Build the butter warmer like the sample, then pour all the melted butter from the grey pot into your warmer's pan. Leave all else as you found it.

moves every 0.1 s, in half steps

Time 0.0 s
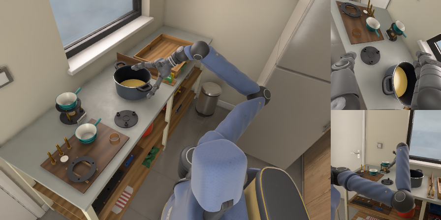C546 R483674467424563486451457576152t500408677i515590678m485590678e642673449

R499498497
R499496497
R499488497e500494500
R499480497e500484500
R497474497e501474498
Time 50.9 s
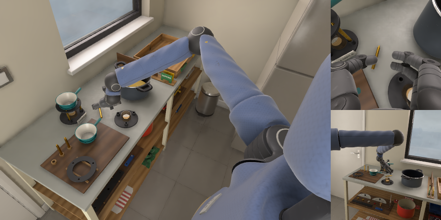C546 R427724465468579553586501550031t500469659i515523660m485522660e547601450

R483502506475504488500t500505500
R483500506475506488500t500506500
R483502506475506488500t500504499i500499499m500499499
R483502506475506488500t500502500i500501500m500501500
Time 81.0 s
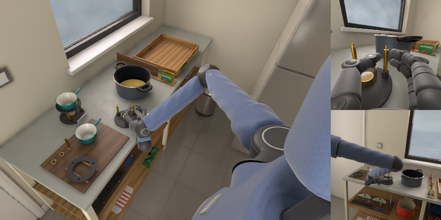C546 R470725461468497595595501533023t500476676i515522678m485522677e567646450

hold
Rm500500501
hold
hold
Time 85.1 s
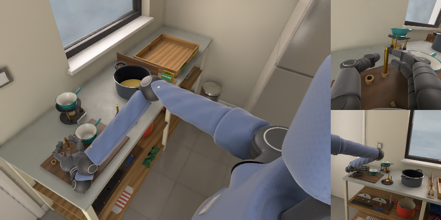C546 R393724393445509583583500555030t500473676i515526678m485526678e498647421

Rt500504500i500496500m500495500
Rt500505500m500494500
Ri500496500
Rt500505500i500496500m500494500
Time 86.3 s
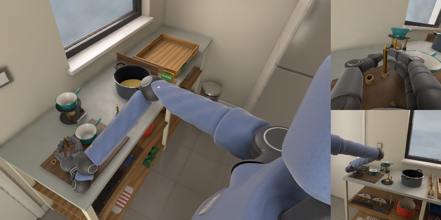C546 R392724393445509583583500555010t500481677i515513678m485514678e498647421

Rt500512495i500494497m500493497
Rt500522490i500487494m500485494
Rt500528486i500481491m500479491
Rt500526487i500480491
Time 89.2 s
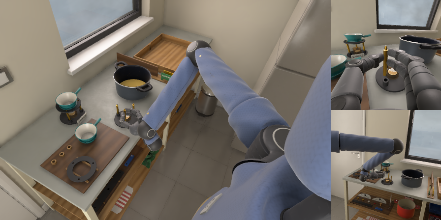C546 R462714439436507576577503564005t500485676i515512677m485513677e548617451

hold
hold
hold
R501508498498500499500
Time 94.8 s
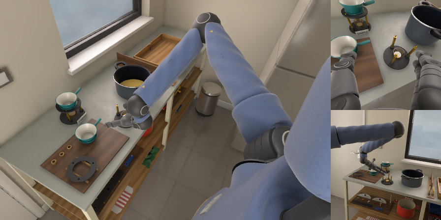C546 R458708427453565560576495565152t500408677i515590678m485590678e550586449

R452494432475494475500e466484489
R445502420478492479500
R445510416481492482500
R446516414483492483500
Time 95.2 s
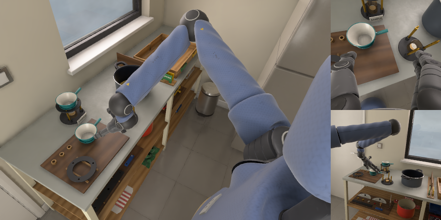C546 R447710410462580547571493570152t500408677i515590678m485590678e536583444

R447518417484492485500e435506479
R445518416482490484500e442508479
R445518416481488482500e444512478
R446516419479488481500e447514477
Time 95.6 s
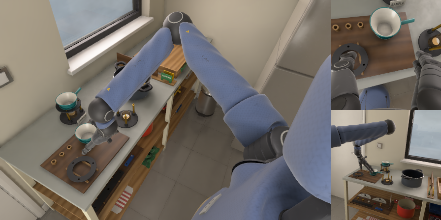C546 R435715391471590533565493576152t500408677i515590678m485590678e519584437

R448516426478486479500
R449514433478484479500
R453514439476484478500
R459514445476484478500
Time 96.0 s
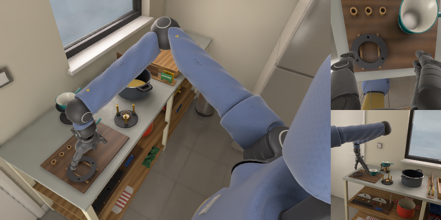C546 R425719376485598515554495584152t500408677i515590678m485590678e508587432

R462512449478484479500
R465512452480486479500
R470508462483488483500
R480504475489492489500e471508480
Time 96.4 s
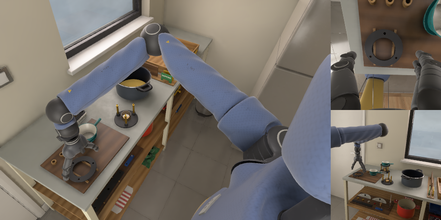C546 R418722366499600501545499589152t500408677i515590678m485590678e499591426

R494500487495496496500e488500491
R502498494e498504499
Re503506503
hold
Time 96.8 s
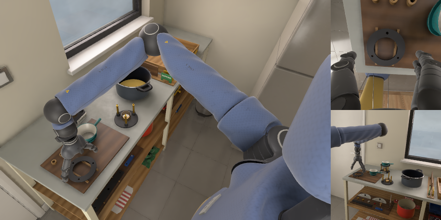C546 R418722366500600500544500590152t500408677i515590678m485590678e498591425

hold
R496520499
R494544500
R496550500
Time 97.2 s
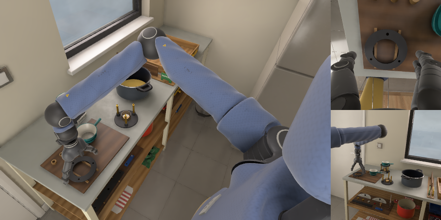C546 R417728366500600500544500590152t500408677i515590678m485590678e496595424

R498542499
R501534496
R501524496
R501510498
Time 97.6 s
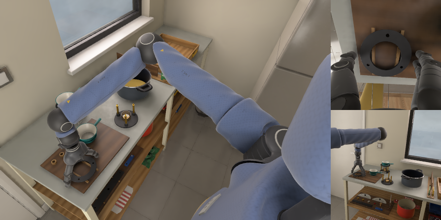C546 R417736366500600500544500590152t500408677i515590678m485590678e495600424

hold
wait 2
Rt500505500i500495500m500495500
hold
Rt500505500i500495500m500496500
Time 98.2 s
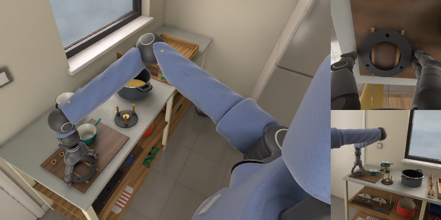C546 R417736366500600500544500590151t500413677i515586678m485586678e495600424

Rt500504500i500496500m500496500
Ri500496500m500496500
Rt500503500i500496500m500496500
Rt500503500i500496500m500496500
Ri500496500m500496500
Rt500503500i500496500m500496500
Rt500503500i500496500m500497500
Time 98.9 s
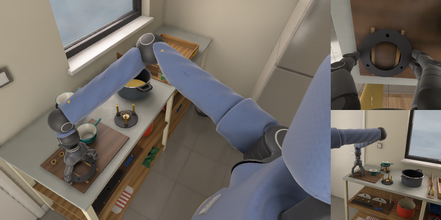C546 R417736366500600500544500590135t500419677i515577679m485577679e495600424

Rt500499500i500496500m500497500
Ri500501500m500497500
Rt500506501i500497500
R500498496t500519503i500488502m500489502
Rt500531503i500478503m500479503
Rt500532502i500475502m500475502
Rt500532502i500474502m500474502
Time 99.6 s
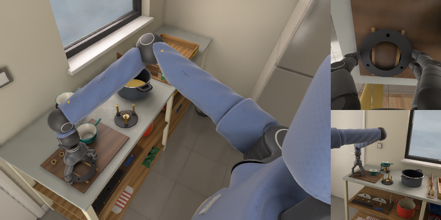C546 R417736366500600500544500590129t500423677i515574678m485574679e495601424

hold
hold
R503480503i500474502
R507460514
R518444537
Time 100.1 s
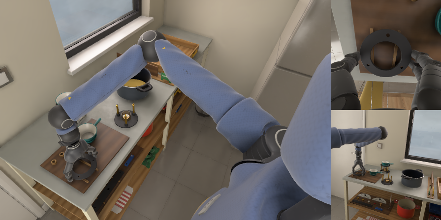C546 R418731369499600500544500590129t500423677i515574679m485574679e497598425

R531436557500498500500
R538434567500496500500
R537436570e563456531
R538440573501498498500
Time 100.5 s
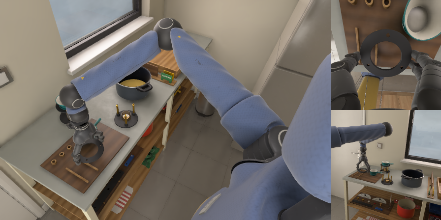C546 R426718384499600500543500590129t500423677i515574679m485574679e511589433

R537444575501496498500
R540452578
R543460581500498500500
R542466583500498500500e568482525
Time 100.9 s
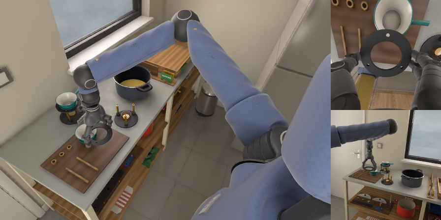C546 R434709403499600499540501591129t500423677i515574679m485574679e527582441

R544472584501496498500e563484520
R544476584e561492520
R544484584502498501500e563500520
R543486586502498501500e560498517
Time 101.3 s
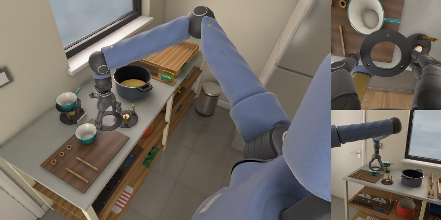C546 R444705423499600500538501592129t500423677i515574679m485574679e542580446

R545486587e557498514
R545486587501498498500e553500512
R545486587502496501500e549504511
R545486587502496501500e552500510
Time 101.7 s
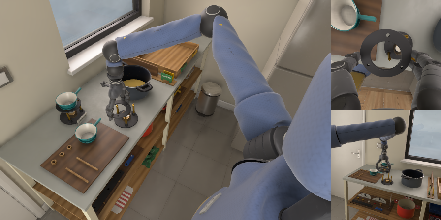C546 R453704443499600499536501593129t500423677i515574679m485574679e555579449

R544488580
R530500559
R519512533
R507508514503498499500
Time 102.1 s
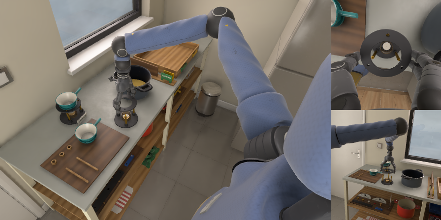C546 R459705456499600499535501594129t500423677i515574679m485574679e562580451

hold
hold
hold
hold
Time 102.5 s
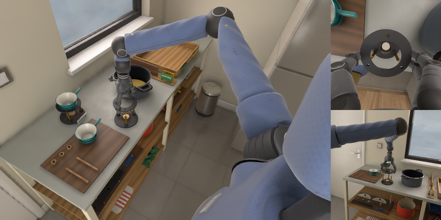C546 R459705456499600500535500594129t500423677i515574679m485574679e562580451

hold
R500508496500502500500
R500520496
R501522496499500497500
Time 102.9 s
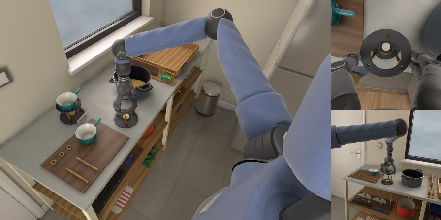C546 R459709455500600500535500594129t500423677i515574679m485574679e561582451

R501516496
R500510496500502500500
R501506496
R501504498
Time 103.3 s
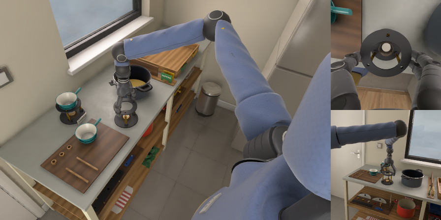C546 R459713455500600499536501593129t500423677i515574679m485574679e560584451

R501502498
R499502497
R500504496
R501504496
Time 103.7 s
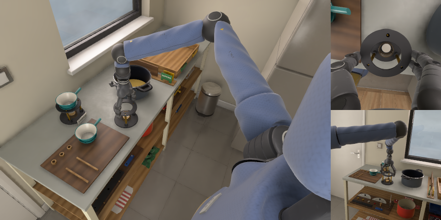C546 R459715455500600499536501593129t500423677i515574679m485574679e560585451

R501502496
R501500496
hold
R501494498
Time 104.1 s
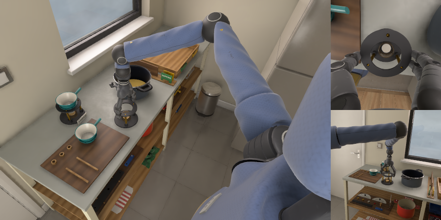C546 R459716455500600499536501593129t500423677i515574679m485574679e560586451

hold
hold
R501496496
R501498496
hold
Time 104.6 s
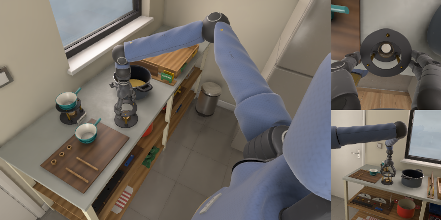C546 R459716455500600499536501593129t500423677i515574679m485574679e560586451

hold
R499498497t500516502i500487502m500487502
Rt500500499i500500501m500500501
R501498496t500499500i500502500m500502500
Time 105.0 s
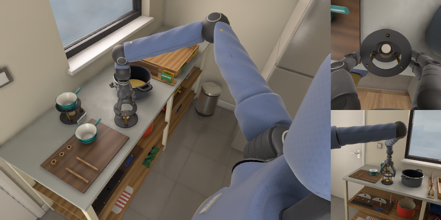C546 R459716455500600499536500593132t500421677i515576679m485575679e559586451

Rt500498500i500502500m500502500
Rt500497501i500503500m500503500
Rt500496500i500504500m500504500
hold
Rt500499500i500502500m500502500
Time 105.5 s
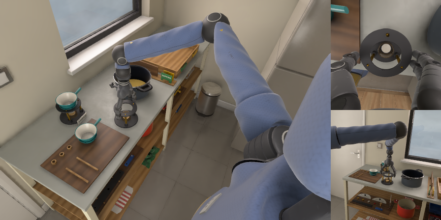C546 R459716455500600499536501593141t500417677i515580678m485580679e559586451

R499486497
R501470496
R501462496e503482497
R501464496
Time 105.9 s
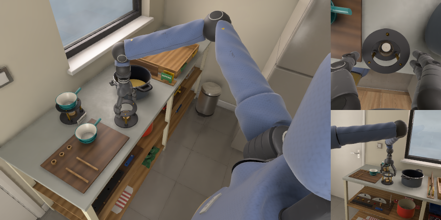C546 R459712455500600499536501593142t500416677i515581678m485581679e561584451

R499472497
hold
hold
hold
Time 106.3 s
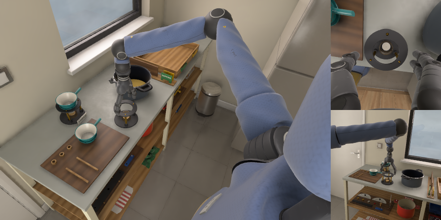C546 R459709455500600499536501593142t500416677i515581678m485581679e561582451

hold
R480490479503510503500t500505500i500496500m500497500
R458486460508520507500
R444484446511526511500i500496499m500497499
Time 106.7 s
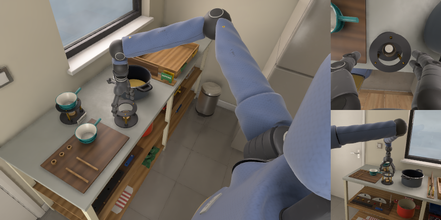C546 R455708452498600502543499590135t500420677i515578679m485579679e559582450

R435484440513530511500i500499500m500499500
R431486436513532511500t500511502i500492502m500492502e448498490
R431490436512532513500t500501500i500497500m500498500e439500487
R431492436514532514500t500509501i500491501m500491501e435506485
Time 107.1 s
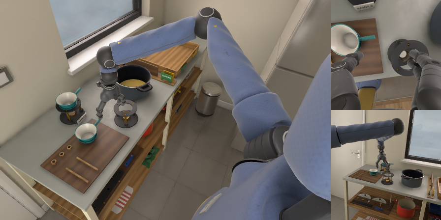C546 R440705438490599513564496577123t500427678i515573679m485573680e547581448

R432498437512532513500t500495499i500504499m500503499e428506480
R432504437512532513500t500495499m500504499
R432508439512532513500
R430514438514532514500
